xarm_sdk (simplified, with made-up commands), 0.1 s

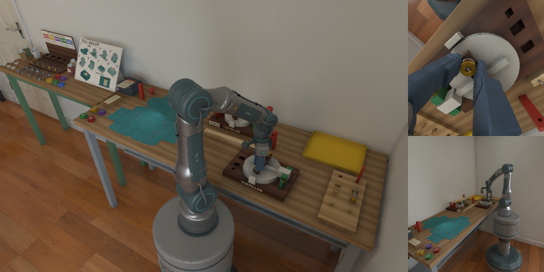R 343 -90 102, 4 4 -100, 78 62 5, 25. Base. Camera -508 -497 987, 60 50 -62, 63 -78 -2
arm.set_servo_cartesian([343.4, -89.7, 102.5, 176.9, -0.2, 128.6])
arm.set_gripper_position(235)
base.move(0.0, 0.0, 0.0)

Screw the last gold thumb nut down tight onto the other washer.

arm.set_servo_cartesian([346.0, -95.6, 102.5, 176.8, 0.2, 99.1])
arm.set_gripper_position(0)
base.move(0.0, -0.1, 0.0)
